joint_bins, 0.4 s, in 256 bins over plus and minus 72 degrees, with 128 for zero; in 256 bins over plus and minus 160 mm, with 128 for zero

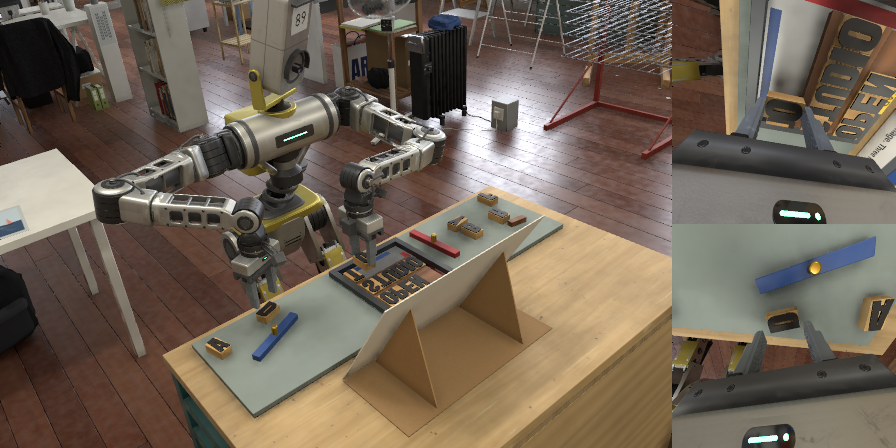R joints 108 70 -113 120 -88 82 29, 369 -294 76, 0 0 -100, 34 -94 0, 53. L joints 81 8 -81 91 81 -98 -9, 407 -34 76, 0 0 -100, 100 -1 0, 50. Torso joints 381. Base. Camera 1405 -774 904, -71 48 -51, 60 79 -10

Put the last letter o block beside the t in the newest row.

128 127 128 127 128 128 128 148 124 128 125 127 124 131 129 97 128 128 128 128
